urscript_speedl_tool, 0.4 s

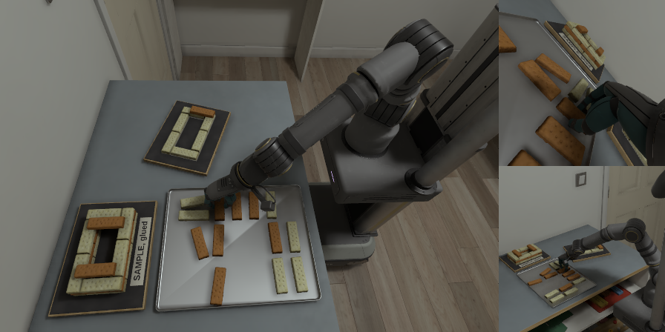R -37 613 283, -4 100 0, -100 -4 -8, 11, tips 13 22 104, 13 55 105, 5 36 61. Base. Camera 631, 5 83 55, 100 -6 0

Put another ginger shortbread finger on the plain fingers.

speedl(in_tool([-0.001, 0.001, -0.017, 0.00, 0.00, 0.00]), a=5)
rq_move(255)
set_thumb([0.000, 0.006, 0.000])
set_index([0.000, -0.003, 0.000])
set_middle([0.000, 0.000, -0.007])
set_base([0.000, 0.000, 0.000])
